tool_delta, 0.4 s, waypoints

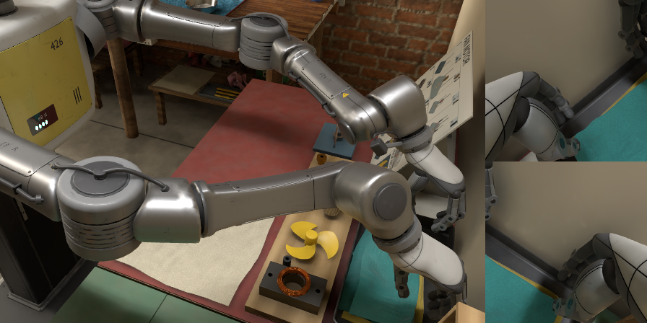R 284 591 398, 2 100 5, 93 0 -36, 27, tips 15 29 134, 25 72 135, 6 73 135, -11 73 131. L 347 591 564, -2 100 -5, -85 0 52, 31, tips 15 -27 134, 25 -74 135, 6 -74 135, -11 -75 132. Base. Camera 677, 0 63 78, 100 -1 0

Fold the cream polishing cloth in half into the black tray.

R500482459500500500507t500497500i500503500m500503500r500503500 L508516460500500500505t500503500i500497500m500497500r500497500 B500500500
